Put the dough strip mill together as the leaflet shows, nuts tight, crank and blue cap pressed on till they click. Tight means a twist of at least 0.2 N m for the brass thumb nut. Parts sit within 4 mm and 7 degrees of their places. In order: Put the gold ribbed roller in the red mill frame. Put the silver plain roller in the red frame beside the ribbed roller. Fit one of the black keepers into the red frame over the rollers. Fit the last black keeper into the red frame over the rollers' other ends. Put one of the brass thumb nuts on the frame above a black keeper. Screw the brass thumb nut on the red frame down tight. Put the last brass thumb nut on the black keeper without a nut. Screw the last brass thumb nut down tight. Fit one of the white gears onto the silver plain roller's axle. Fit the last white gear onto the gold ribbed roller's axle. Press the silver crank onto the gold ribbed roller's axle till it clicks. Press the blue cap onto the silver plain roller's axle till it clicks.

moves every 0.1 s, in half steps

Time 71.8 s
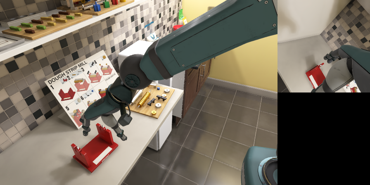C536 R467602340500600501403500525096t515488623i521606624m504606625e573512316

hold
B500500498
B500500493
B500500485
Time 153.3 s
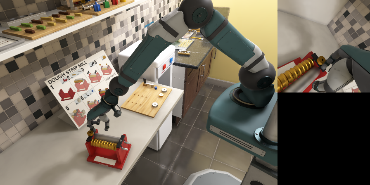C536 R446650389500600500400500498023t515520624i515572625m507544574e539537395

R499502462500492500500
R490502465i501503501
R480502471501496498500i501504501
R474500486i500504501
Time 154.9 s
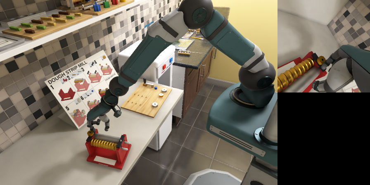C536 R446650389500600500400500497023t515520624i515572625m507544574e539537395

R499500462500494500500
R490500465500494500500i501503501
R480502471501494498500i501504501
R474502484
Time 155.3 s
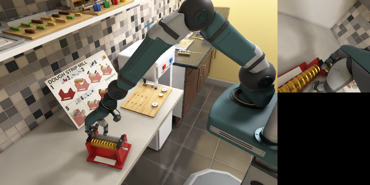C536 R444650382500600500400500492024t515520624i515573625m507544574e538538393

R474500499500500500500i500501500
R477498516499504502500i500499500
R482500529500506500500
R491500535500506500500i499500500
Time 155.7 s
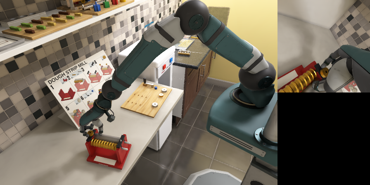C536 R440650383500600500400500494024t515520624i516574626m507544574e536541393

R503500543500508500500
R514500542500508500500i498496499
R523500532i499493499
R525500513500502500500i500494499
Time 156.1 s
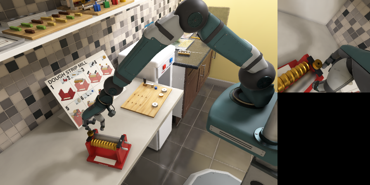C536 R440650390500600500400500498025t515520624i515575625m507544574e537540396

R524500500i500499500
R524500487500498500500
R521500474500494500500
R509500465500494500500i500501500
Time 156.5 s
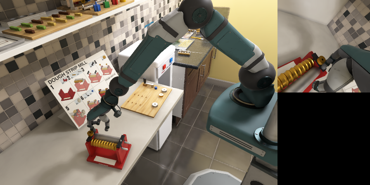C536 R446650389500600500400500497023t515520624i514572625m507544574e539537395

R498500460500492500500
R488500464i501503501
R479502473501496498500
R477500487i500503501
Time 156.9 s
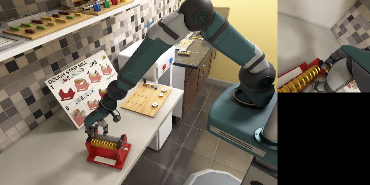C536 R444650382501600500400501493024t515520624i515573626m507544574e538538393

R475500502500500500500
R477498516499504502500i500499500
R482500529500506500500
R488502527505498502500i499499499
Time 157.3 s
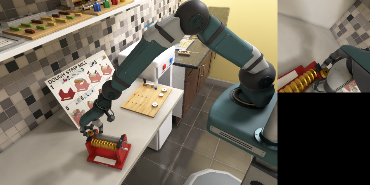C536 R440650383501600500400501494024t515520624i517573626m507544574e536541393

R494502519515482507500i498500499
R497502512525468509500
R498502504530460511500i498497499
R497502497534456513500
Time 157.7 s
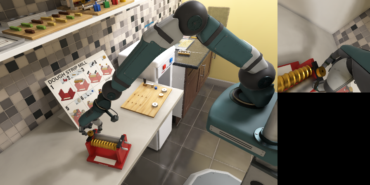C536 R438650386495599513403498477025t515520624i515575625m507544574e535541393

R495502496535456514500
R497504497534460511500i500499500
R498504495529466509500i501500501
R498502495519478506500
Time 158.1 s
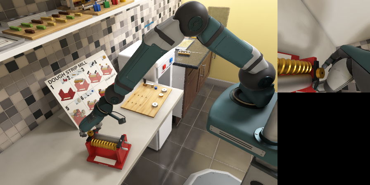C536 R436651386477591534416499445024t515520624i514573625m507544574e535542392

R501500498509490504500
R502500501
hold
hold
R498500499
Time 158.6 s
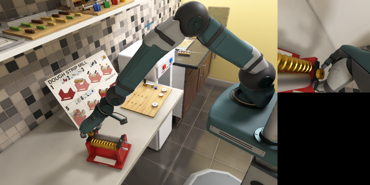C536 R436651385473589537419500441024t515520624i515573626m507544574e535541392

R496500498
R498500499
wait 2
Rt500505500i500494500
hold
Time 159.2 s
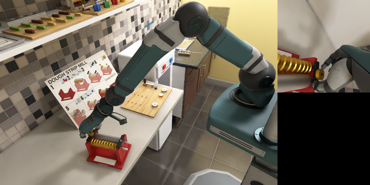C536 R436651385473589537419500441023t515521624i515572626m507544574e535542391

Ri500494500
Rt500504500i500494500
Rt500504500i500494500
Rt500504500i500498500
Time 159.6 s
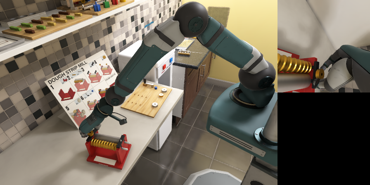C536 R436651385473589537419500441014t515526624i515566626m507544574e535542391

Rt499500500i501497499
Rt501509498i502488497m500500499
Rt501519494i503478492m500500497
Rt502526491i504472489
R502500501493508497500m500500497
R499498502484518491500i502473489m500500497
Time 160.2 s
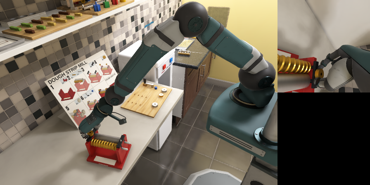C536 R435650386474590535418499443010t516528624i526562626m507544571e535542392

R501502498477528483500t502523492i494477490m500500497
R499500502473534483500t506525491i496475489m500500497
R496496509471538487500t511525491i503475490m500500497
R497496512472540489500i504476490m500500497
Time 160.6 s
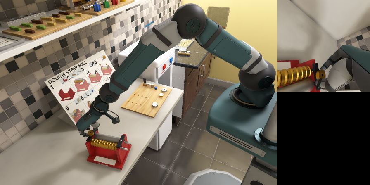C536 R435651385492597521406500465010t510528624i515562625m507544567e534543392

R497496512471540491500t511525491m500500497
R499498513471542496500
R500498511470542498500t512525491m500501498
R501500512471542500500
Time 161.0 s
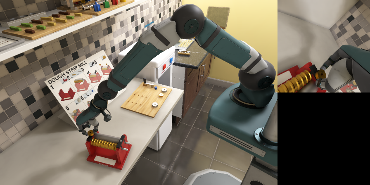C536 R435651386500600501400500495010t510529623i516563625m507544564e533544394

R501500512471542502500
R504500511470540504500
R503502512471540506500
R505500513470540508500
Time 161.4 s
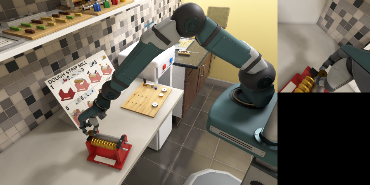C536 R435651385496598482402500521008t517530623i517562625m507545563e534543395

R508500512472536509500
R508502512474532510500t501518494i503477490m500500499
R510500511481524509500t498513495
Rt494510496i502480491
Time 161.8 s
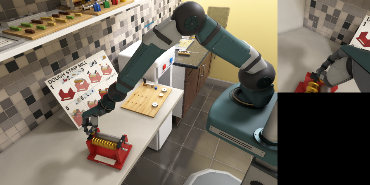C536 R435651386481591464411500546000t523547618i520554623m507545563e535542396

Rt495506498
R507500503500500500500i500482492
Rt496507497i501482491
Rt496508497i501481491
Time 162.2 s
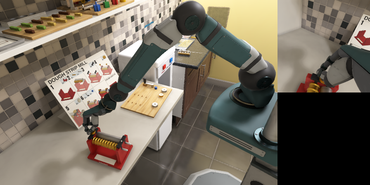C536 R435651386480591463412500548000t522548619i519551623m507545562e535542396

R507502503
hold
Rt496509496i503479490
Rt496508497i503481491m500500501
